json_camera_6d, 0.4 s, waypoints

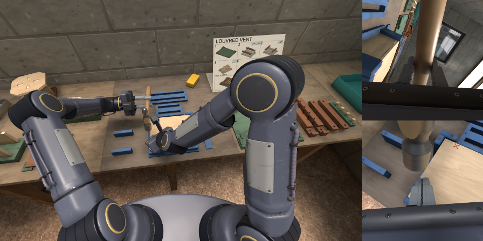R -121 76 701, -46 3 89, 74 -54 40, 1. L -149 -89 751, 99 -8 6, -4 -84 -54, 28. Base. Head 0 53. Camera 700, 0 -60 -80
{"right": {"position": [-0.121, 0.076, 0.701], "rotation": [-0.493, -0.839, -0.233, 0.737, -0.544, 0.402], "gripper": 0.001}, "left": {"position": [-0.149, -0.089, 0.751], "rotation": [-0.098, -0.537, 0.838, -0.036, -0.840, -0.542], "gripper": 0.028}, "base": [0.000, 0.000, 0.000], "head": [-0.001, 0.930]}

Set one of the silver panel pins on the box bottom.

{"right": {"position": [-0.121, 0.076, 0.701], "rotation": [-0.493, -0.838, -0.232, 0.737, -0.544, 0.402], "gripper": 0.013}, "left": {"position": [-0.149, -0.089, 0.751], "rotation": [-0.097, -0.526, 0.845, -0.039, -0.847, -0.531], "gripper": 0.022}, "base": [0.000, 0.000, 0.000], "head": [0.000, 0.930]}
